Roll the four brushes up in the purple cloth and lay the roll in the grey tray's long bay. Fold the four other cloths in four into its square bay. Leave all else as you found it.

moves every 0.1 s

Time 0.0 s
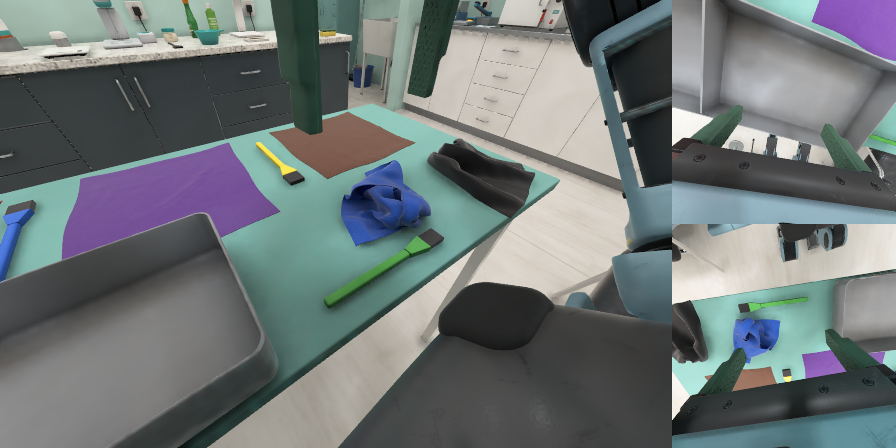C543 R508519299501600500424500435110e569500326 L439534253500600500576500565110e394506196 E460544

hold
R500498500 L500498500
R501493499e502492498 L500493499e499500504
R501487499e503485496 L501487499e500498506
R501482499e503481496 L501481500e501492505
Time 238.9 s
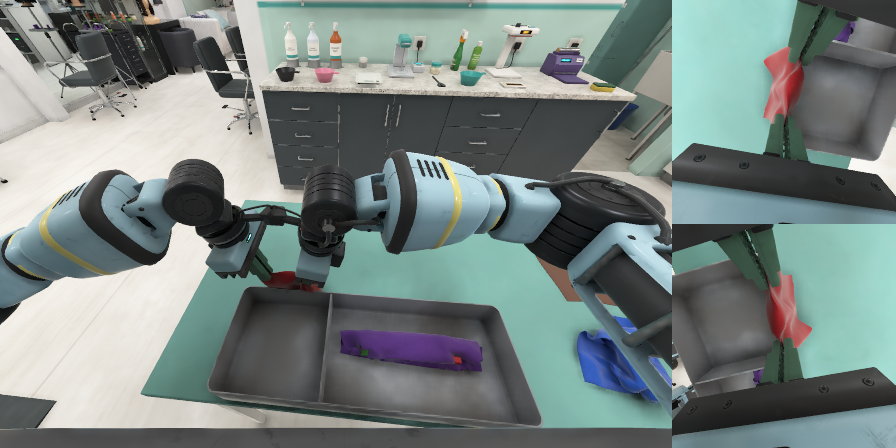C546 R487607311480598506510496599003e575554302 L465607314523597502491504401004e385568278 E500546

R498506481 L498506482
R498506481e499500500 L497506482
R498506481 L498506481
R498506482 L498506481
R498507482 L498506482
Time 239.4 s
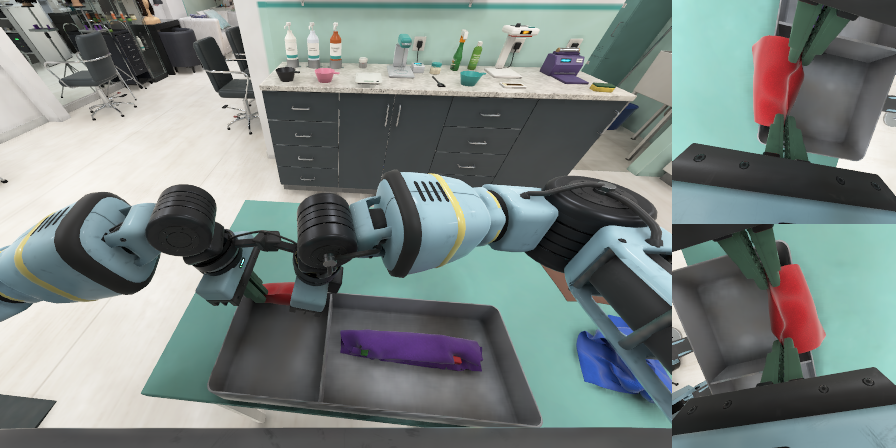C546 R487611301480598506510496599003e574555302 L464611304523597502490504401004e381570274 E500546

R498506482 L498506482
R498506481 L498507482
R498507481 L498507482e494499494
R498508482 L498507482499500500500
R499508483 L498508482
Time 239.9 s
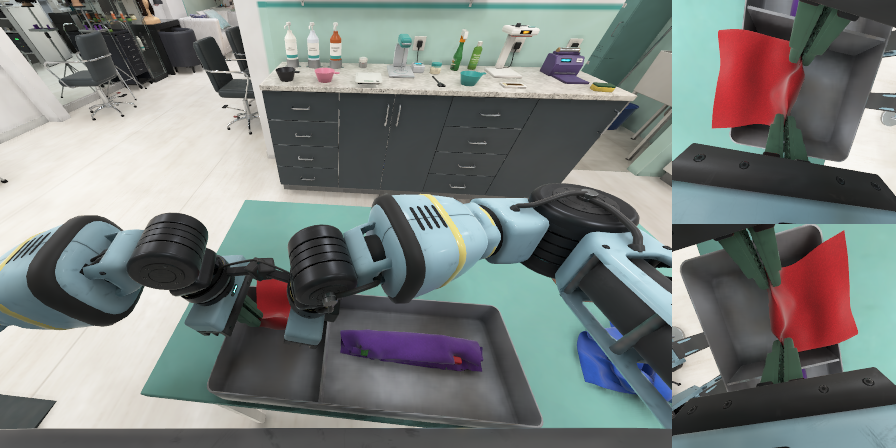C546 R485614291480598506510496599003e572558301 L463614294523597502491504401004e377570270 E500546

R499508483 L498509483
R498509483 L498510483
R498511484 L498511484
R498512485 L498512485
R499513486 L499512486
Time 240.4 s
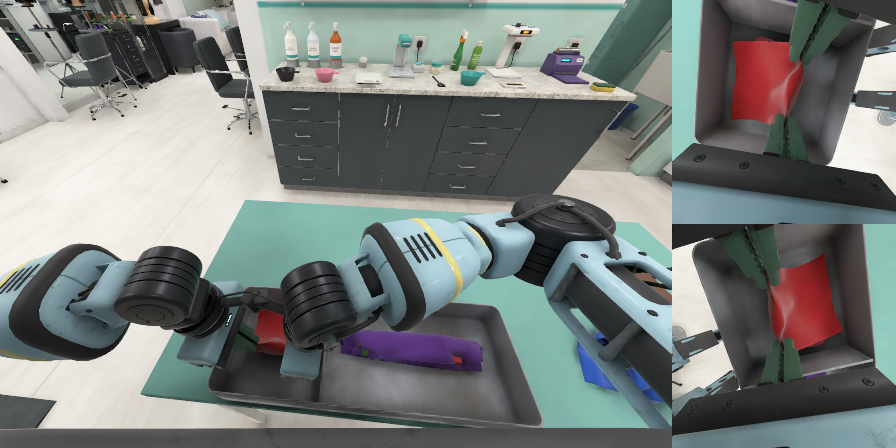C546 R485619282480598506510496599003e569562301 L462620285523597501491503401004e375573266 E500546

R499514487 L499514487
R499515487 L498515488
R498514490 L499514490
R499513492 L499512492
R500510495 L499510495
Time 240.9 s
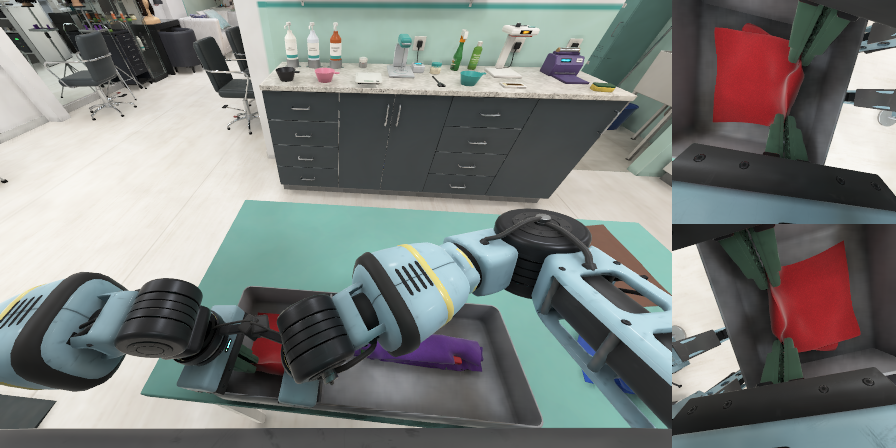C546 R484627276480598506510496599003e567568300 L462627279523597501490503401004e374576262 E500546

R500507496 L500507497
L500504499
hold
R500500500 L500500500
hold
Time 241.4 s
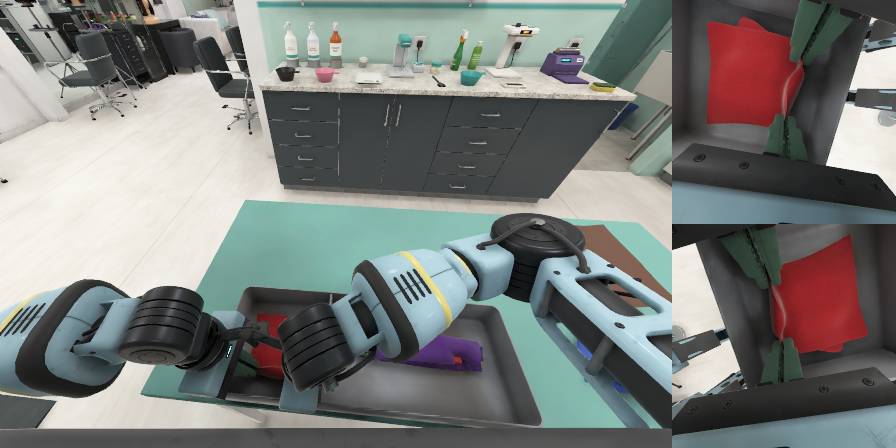C546 R484629275480598506510496599003e566569299 L462629278523597501490503401004e374577261 E500546

R500500500500500500512 L500500500500500500511
hold
hold
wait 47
R500500500500500500513 L500500500500500500513
L500499500
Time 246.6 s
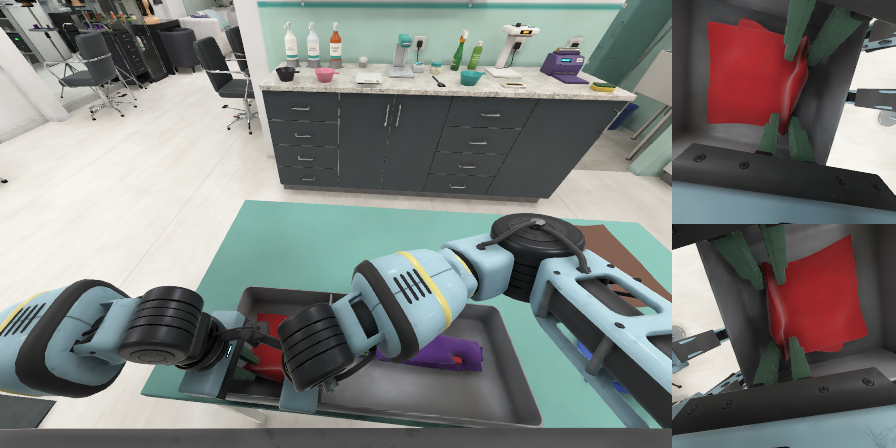C546 R484629275480598506510496599022e566569299 L462629278523597501490503401016e374577261 E500546

R500498500 L500497500
R500495500e500494502 L500494499
R500491499 L500491499
R500485499 L500486499
R500478500 L500479500
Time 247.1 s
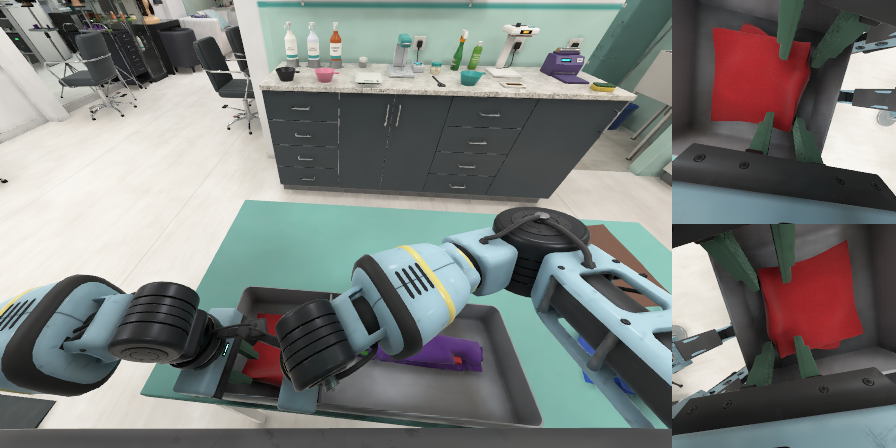C546 R484624275480598506510496599028e566566300 L462625278523597501491503401028e374576262 E500546

R501470504 L500470505
R501464509 L500464510
R501465515 L501465513
R502470516 L502471515
R502479513 L502479512
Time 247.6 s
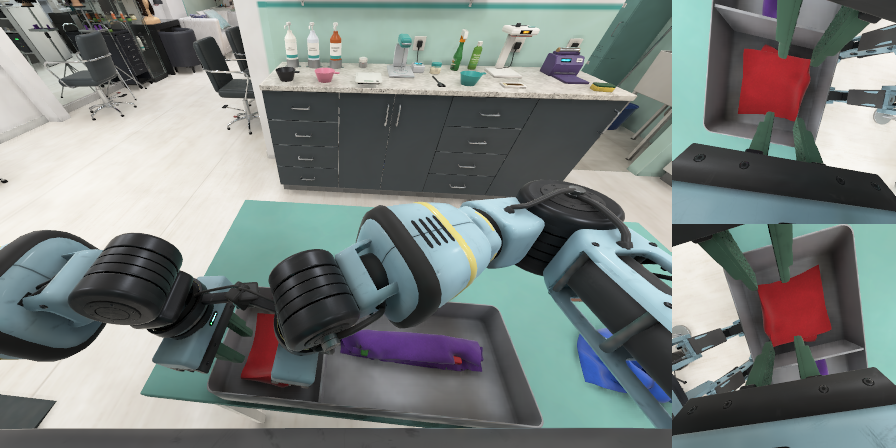C546 R485607281480598506510496599028e568556302 L462608283523597501491503400028e375568268 E500546

R501486508 L501486508
R500493504 L500493504
hold
hold
R510498505499501499500
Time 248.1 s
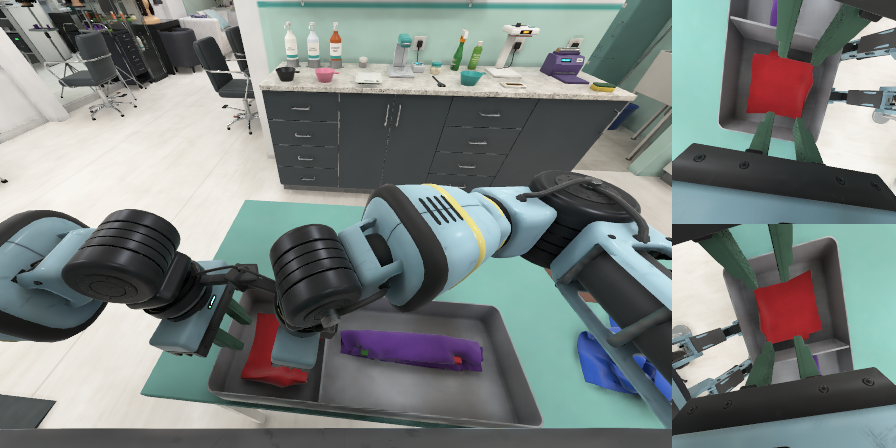C546 R485604283480598506510496599028e569554302 L462604285523597501491503400028e376567269 E500546

R521496510498502498497e522494498
R533495515498505497500e532492496 L501500500
R541494518497506496500e538493494
R544494518497507496500e542494491 Le500498501
R545494517497508496500
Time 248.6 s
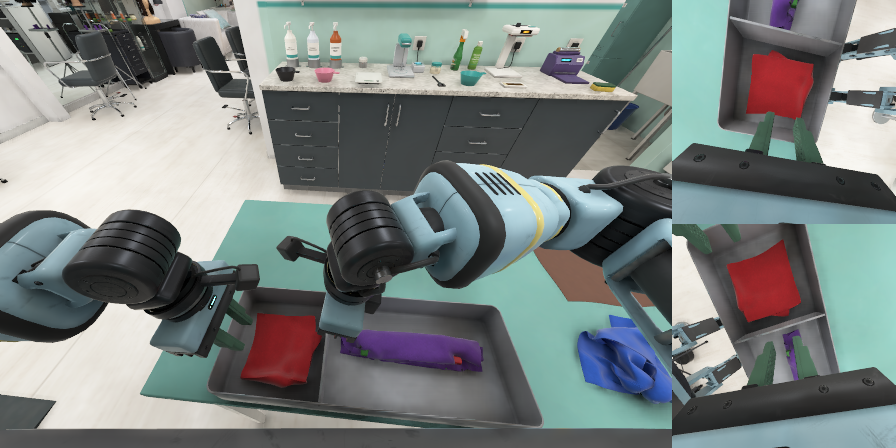C546 R502601290485599503519500598025e586551299 L462604285523597501491503400028e376566269 E500546

R546495514497508496500
R547498511498509497497
R548498507498510497497
R549499503498510497500
R549500501498511497500
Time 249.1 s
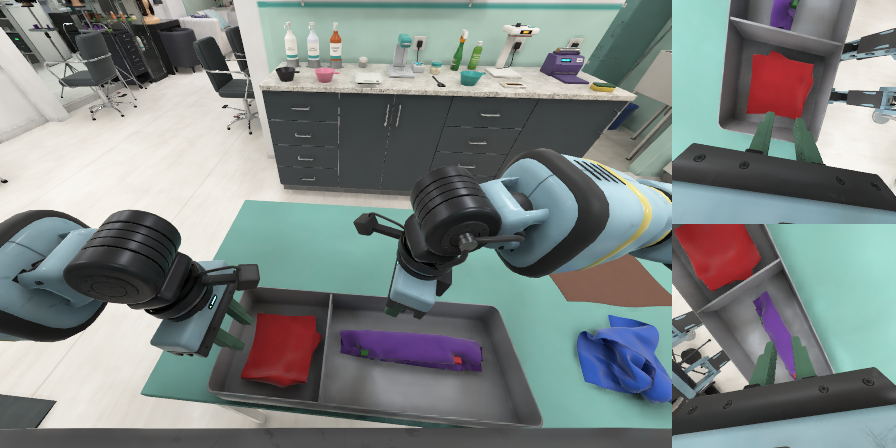C546 R528599296491600501535502594022e609550289 L462604285523597501491503400028e376566269 E500546

R549501500499513497500e540496470
R548502499499514497500e537495468
R548502499499514497500e534497466
R548502499499515498500e534498462
R549502498499515498497
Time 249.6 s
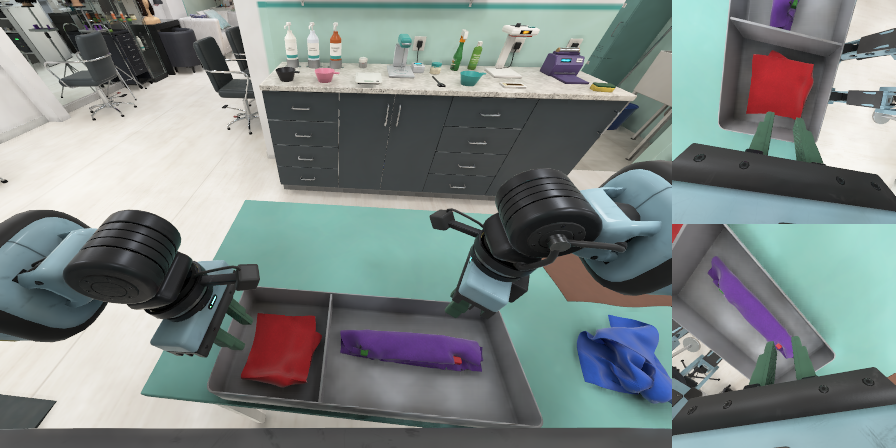C546 R554600295495600501558502581022e629548271 L462604285523597501491503400028e376566269 E500546

R549502498499515498500
R548502498499515497500
R548503498500515498500
R548504497500514498500
R548506496500513498500
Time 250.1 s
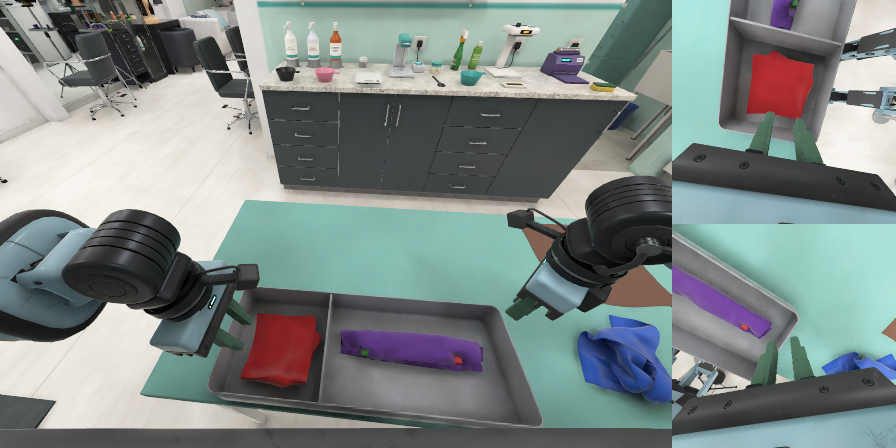C546 R580601294499600500578501562019e642548248 L462604285523597501491503400028e376566269 E500546

R547508494500513499500
R545512491500512499500
R543516488500511499500
R540521485499510500500
R538524483500509500500
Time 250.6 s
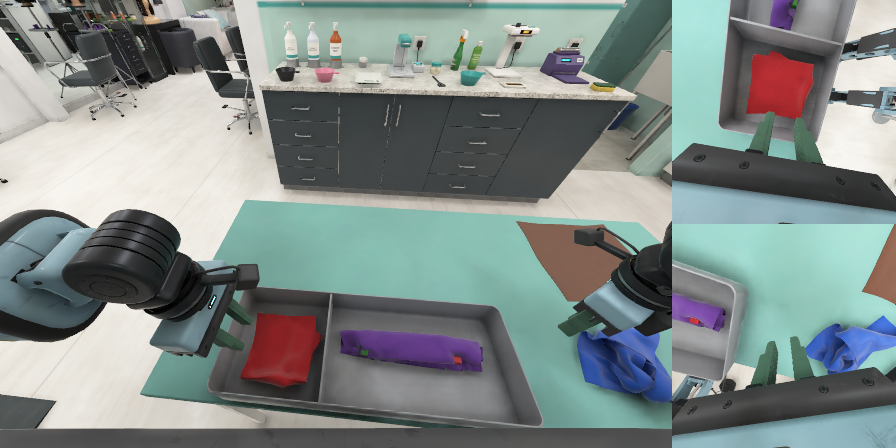C546 R604609288500600500590500544019e647547226 L462604285523597501491503400028e376566270 E500546

R536526482500508500500
R534526481500508500500
R529525482500507500500e499498475
R524522484501506500500e498500478
R519517488501504500500
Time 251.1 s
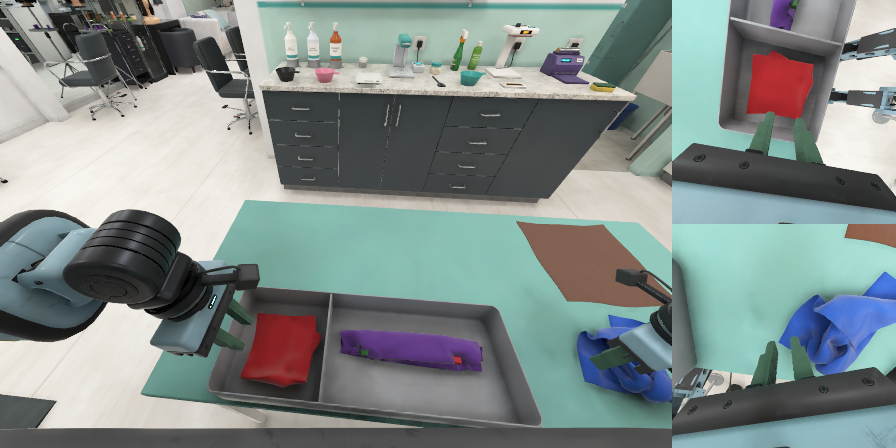C546 R620622279500600500595500531019e647545211 L462604285523597501491503400028e376566270 E500546

R513512491500503500500
R506506496
hold
hold
hold
R500503500
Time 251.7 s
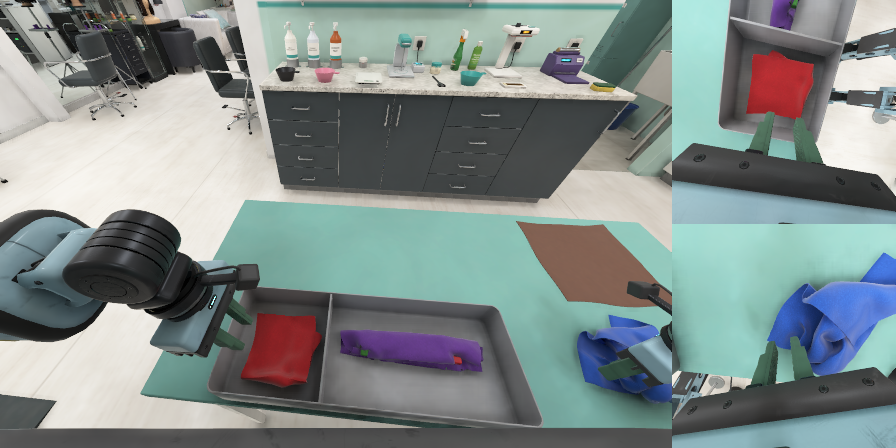C546 R624625277500600500596500529019e647544208 L462604285523597501491503400028e376566270 E500546

R499506499500499500500
R499510498500498500500
R499512497
R499512498500499499500
R499510498500498499500
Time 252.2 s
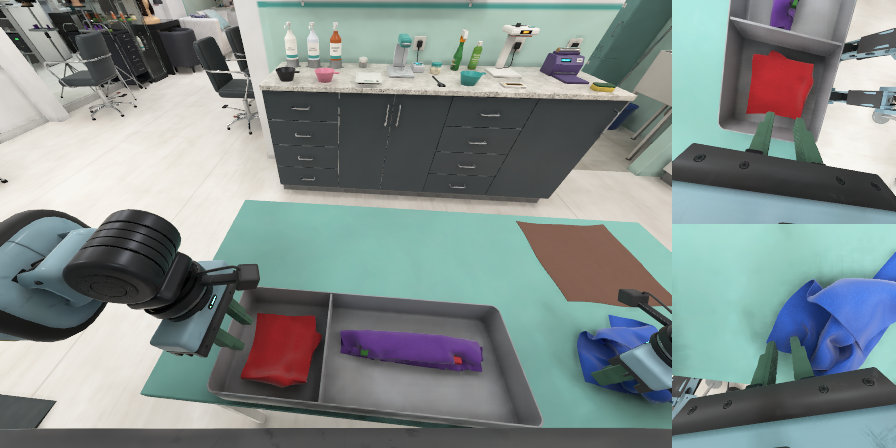C546 R624631276500600500595500531019e647545209 L462604285523597501491503400028e376566270 E500546

R498507499
R499505499
hold
R500501500
hold
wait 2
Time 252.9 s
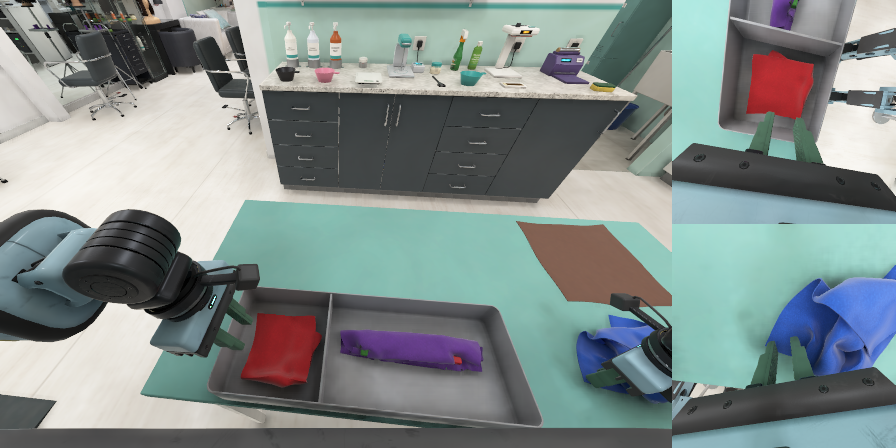C546 R623633275500600500595499532019e647545210 L462604285523597501491503400028e376566270 E500546

R500501500
R500502500
R500503500
R500503500
R500503500
R500503500499500500496
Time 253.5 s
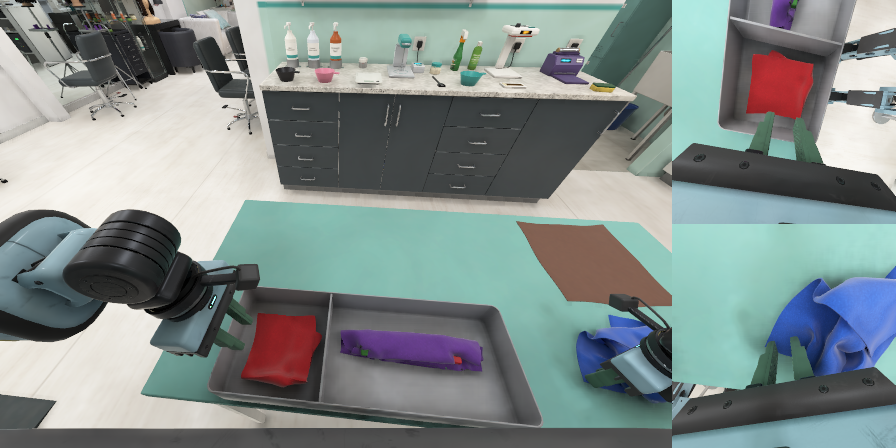C546 R623634275501600500595499532019e647545211 L462604285523597501491503400028e376566270 E500546

hold
hold
hold
R500502500500500500496
hold
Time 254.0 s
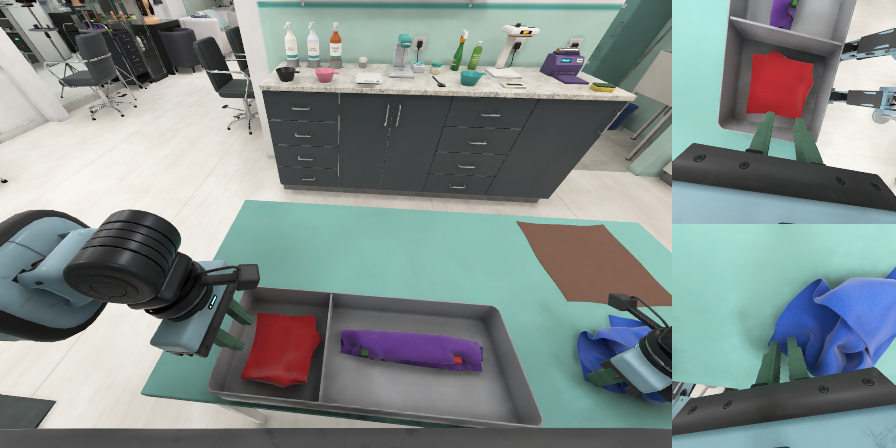C546 R623633275501600500595500532012e647545211 L462604285523597501491503400028e376566270 E500546

R500503500500500500497
hold
R500502499500500500497
hold
R500503500500500501497
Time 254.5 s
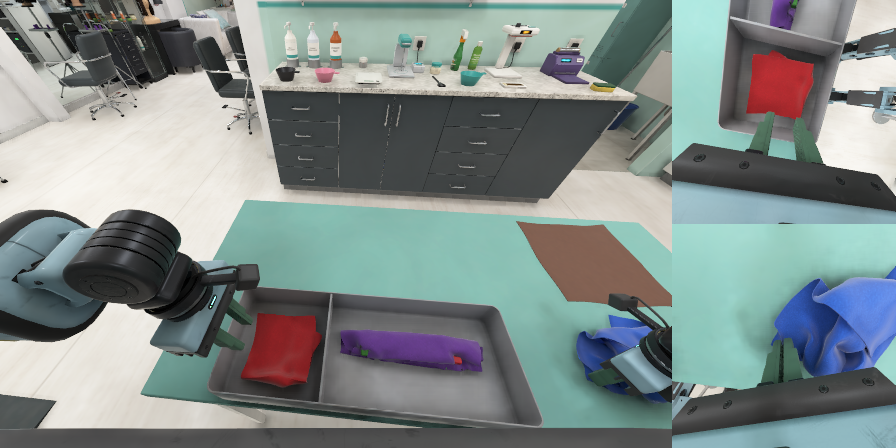C546 R623633275501600500595499532002e647545211 L462604285523597501491503400028e376566270 E500546

hold
hold
R500503499500500500504
hold
R500502499
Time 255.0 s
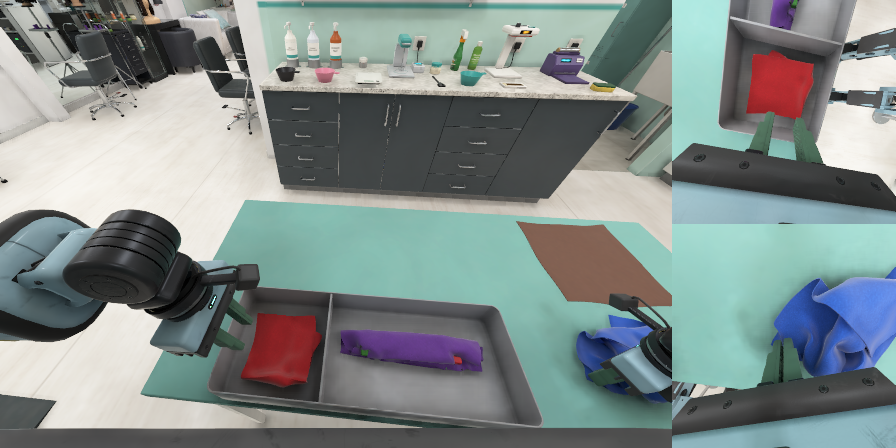C546 R623633275500600500595500532002e647545211 L462604285523597501491503400028e376566270 E500546

hold
hold
R500492500500498500500 L499499502501500501500
R500479500500497500500 L499499505
R500465502500496500500 L498498507501501501500
R500457503500494500500 L497498508
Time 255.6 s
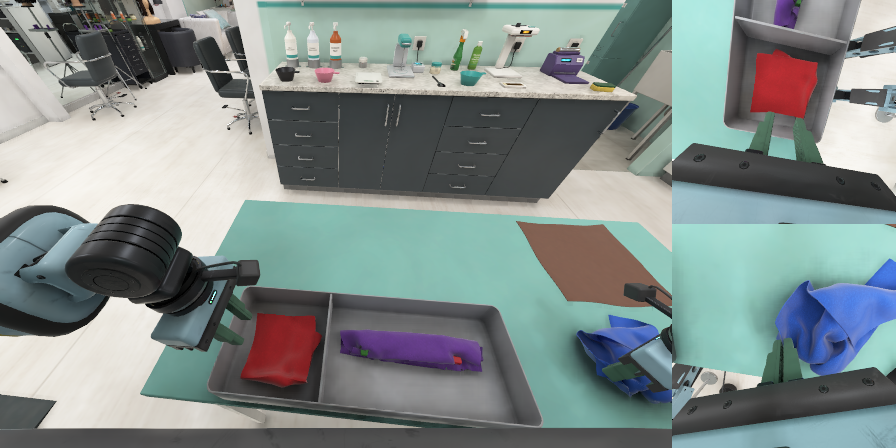C546 R623623276500600500593500536002e647544208 L461603288522598502490505401028e376566270 E500546

R500454504500492500500 L496497509501501501500
R499453505500491500500 L496497510501501501500
R499453506499490500500e500502501 L496497510501501500500
R498454508500489500500e501504505 L496497511501501500500
R497455511501488499500e502504510 L495496512502501500500
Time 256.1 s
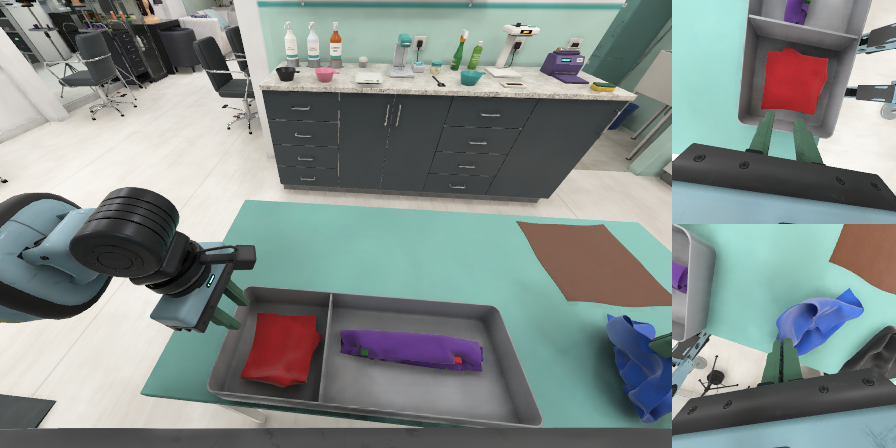C546 R623598279500600501585499553002e646544206 L459602293521598504488506401028e375565270 E500546

R497455514502486498500 L495495513
R495458517503485498500 L494496512501501499500
R494460519505485498500 L494495512
R492463520505484498500 L494495512501501499500
R492466521506484497500 L495495511501501499500
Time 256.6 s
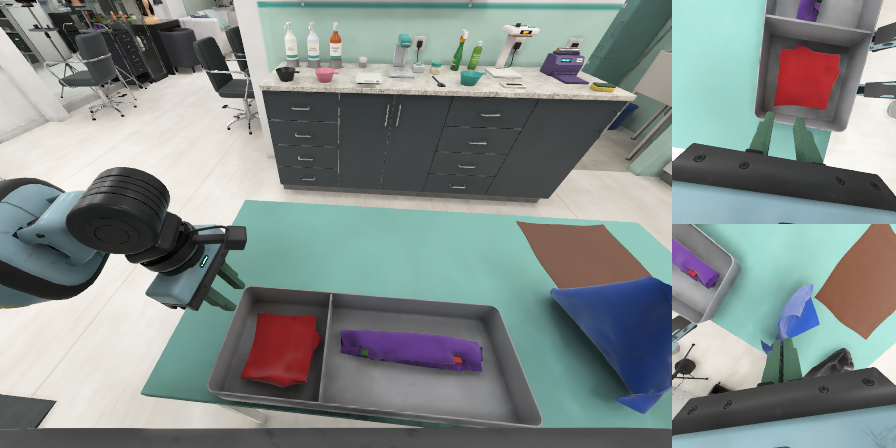C546 R619576289503600509566492574002e647544216 L456599300523597505486509401028e374563269 E500546

R491469522506485497500 L496496511501500498500
R491471522506485497500 L496496511501500498500
R490473522507485497500 L496497512
R489476522507485497500 L496497512501501499500
R488478522506485497500 L498498512501501498500
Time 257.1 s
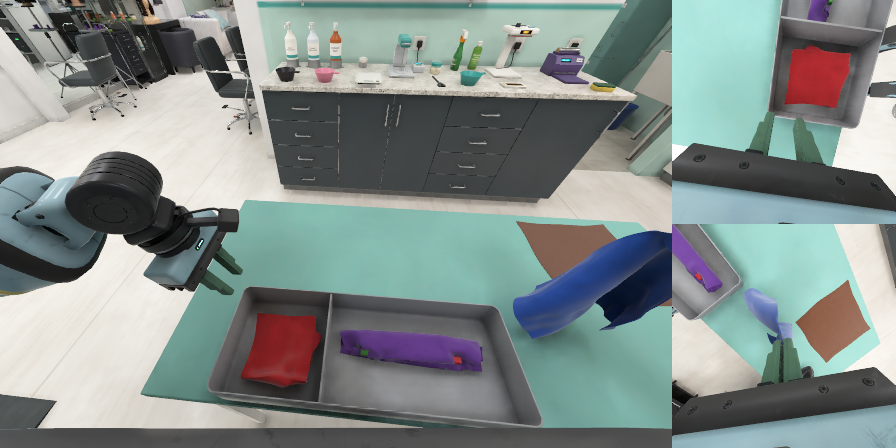C546 R614561301503598522542479588002e647543229 L454597306525597506485510402028e373562268 E500546

R486480521506484497500 L498499513
R484481522506484497500 L499499514500501499500
R481482523506485498500 L499499514500501498500
R477484523505485498500 L499500515
R473485523505484498500e493492527 L500500516500500498500
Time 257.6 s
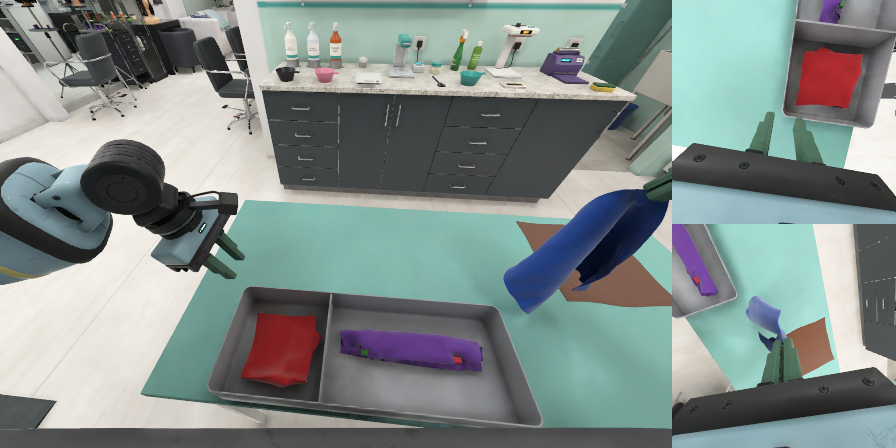C546 R604552313499595532514469594002e644541243 L453597314528596506485511402028e374563269 E500546

R470485524506484498500 L500500516501501498500
R468486524506484498500 L500500516501501498500
R465487524506485498500 L500500517500501498500
R462488523506485497500 L500500518500501498500e504498505
R459490521505484497500 L500500517500501498500
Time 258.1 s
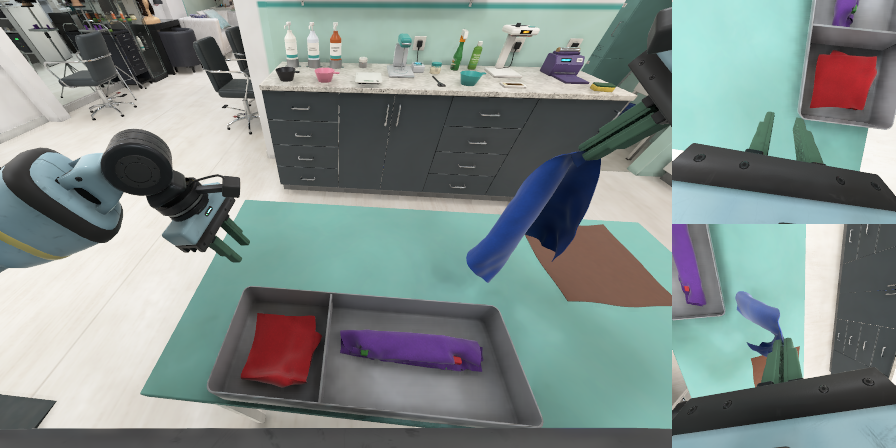C546 R585544325493591540486459590002e637537258 L453597323532595506483512402028e377563272 E500546

R457492519505484498500 L500499516500500498500
R455495516505485498500 L500500516500501498500
R454497513504486498500 L501500516501501497500
R453498510503487498500 L501500514501501497500
R452499508503488498500e478494524 L502500513501501497500
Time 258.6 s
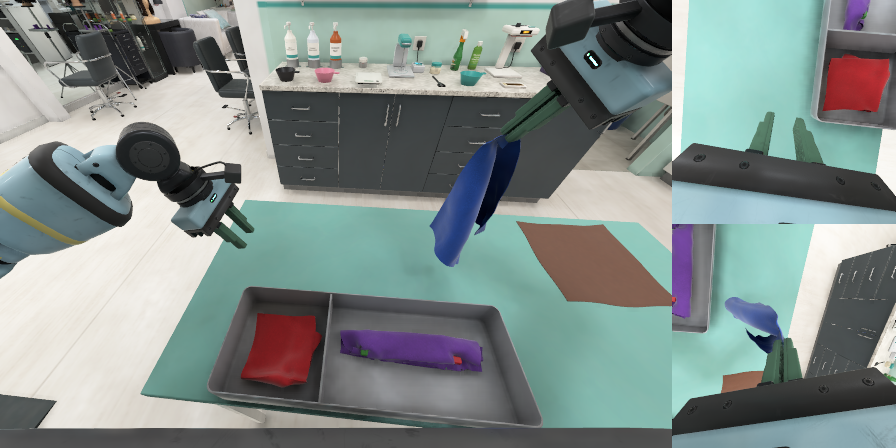C546 R560542333485589544461454580002e625534274 L453597331536593505482513402028e379563275 E500546

R452500507503489498500e476492523 L503499512500501498500
R453500506503489498500 L504500511500502498500
R453500505502490498500 L504500510501502497500
R454499504502491499500 L504500509501501497500
R457500502502493499500 L504500508501501498500
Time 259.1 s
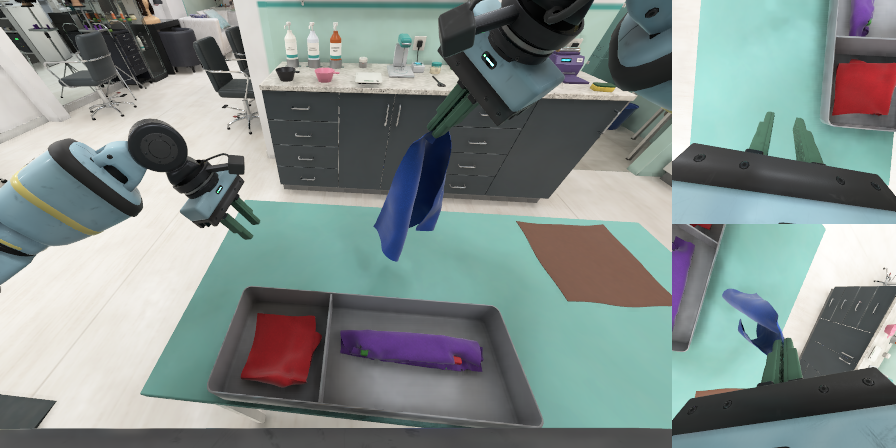C546 R535542336480587544446453569002e611530287 L455597336541591505480514403028e382564277 E500546

R463500501501495499500 L504499506500501498500
R472500500501496499500 L503499504500501498500
R481500500501497499500 L502500503
R491500500
hold
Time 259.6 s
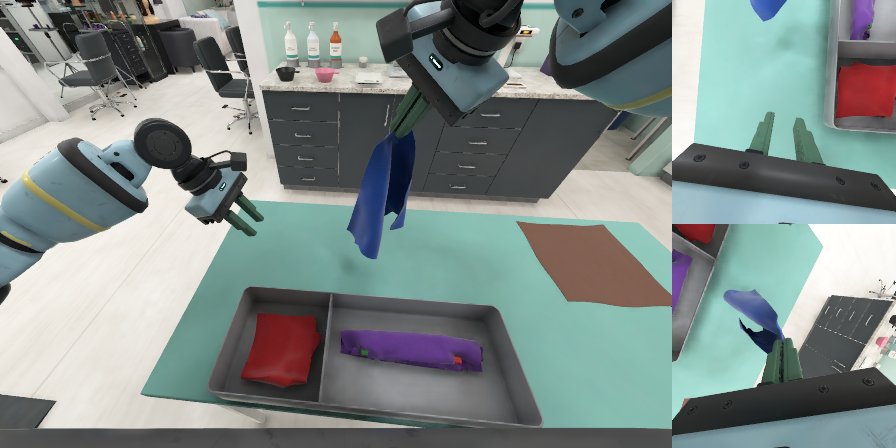C546 R524542336479587544442453566002e601529292 L456597338543590505479515403028e384565279 E500546

hold
hold
L500500500
hold
hold
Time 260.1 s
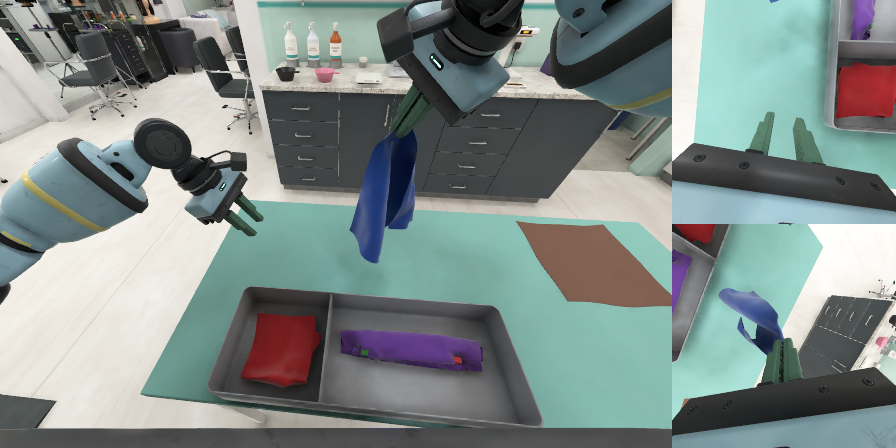C546 R524542336479587544442453566002e601529292 L456597338543590505479515403028e384565278 E500546

hold
hold
hold
hold
hold
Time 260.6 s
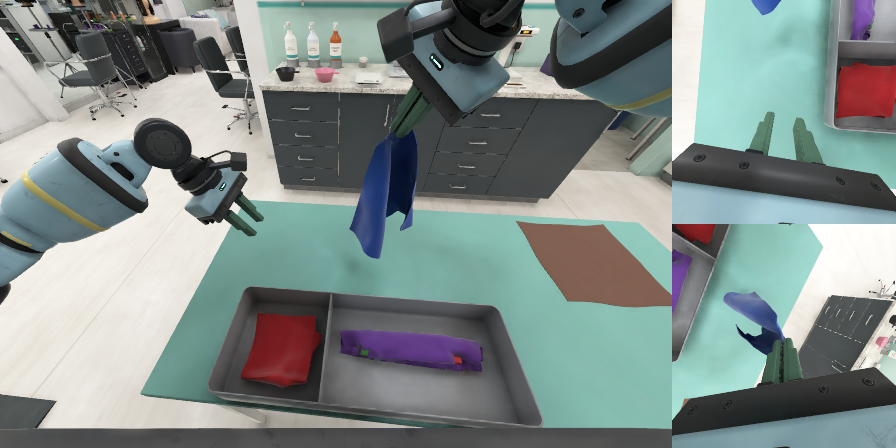C546 R524542336479587544442453566002e601529292 L456597338543590505479515403028e384565279 E500546

hold
hold
hold
hold
hold
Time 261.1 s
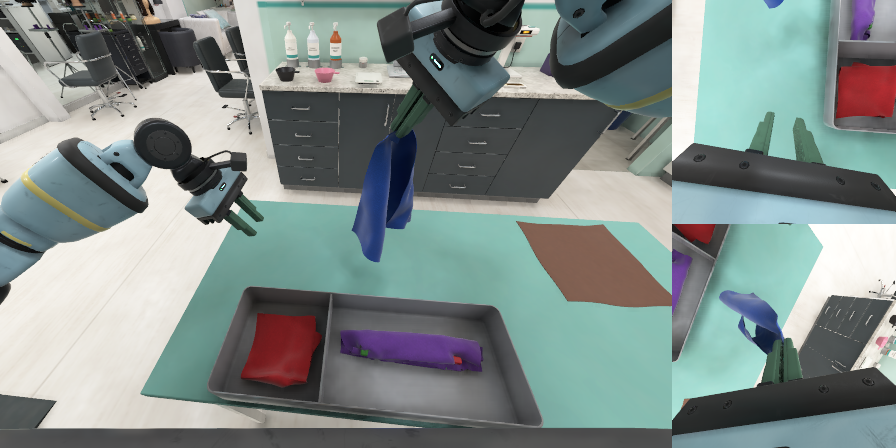C546 R524542336479587544442453566002e601529292 L456597338543590505479515403028e384565279 E500546

hold
hold
hold
hold
hold
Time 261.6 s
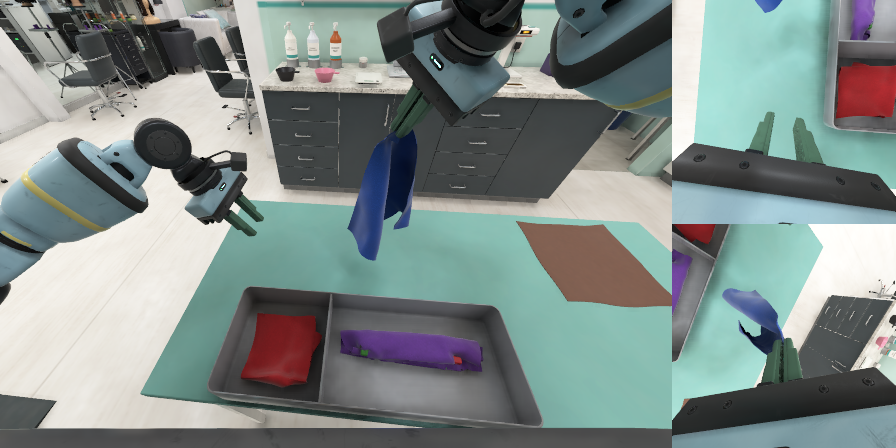C546 R524542336479587544442453566002e601529292 L456597338543590505479515403028e384565279 E500546

hold
hold
hold
hold
hold
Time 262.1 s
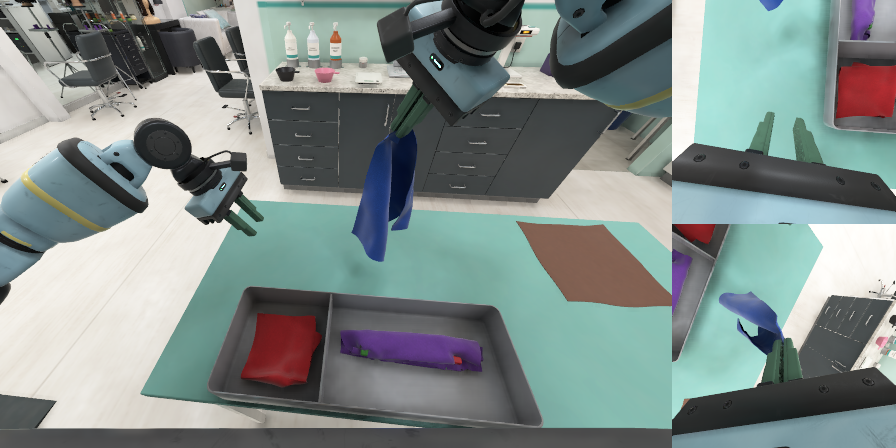C546 R524542336479587544442453566002e601529292 L456597338543590505479515403028e384565279 E500546

hold
hold
hold
hold
hold
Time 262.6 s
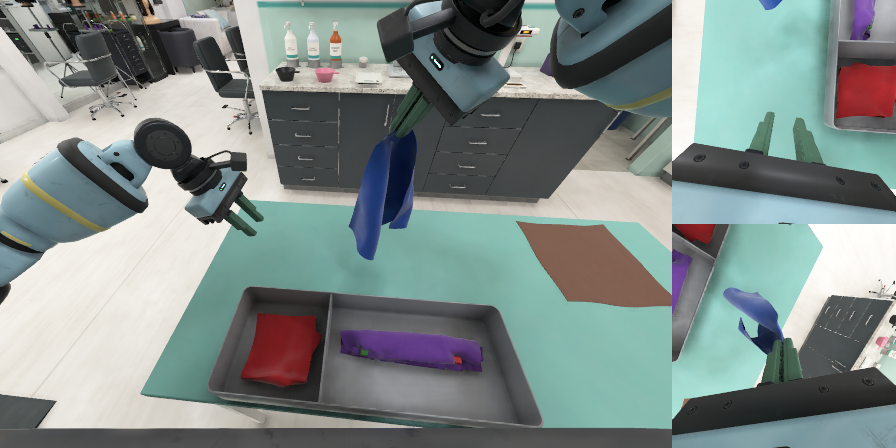C546 R524542336479587544442453566002e601529292 L456597338543590505479515403028e384565279 E500546

hold
hold
hold
hold
hold
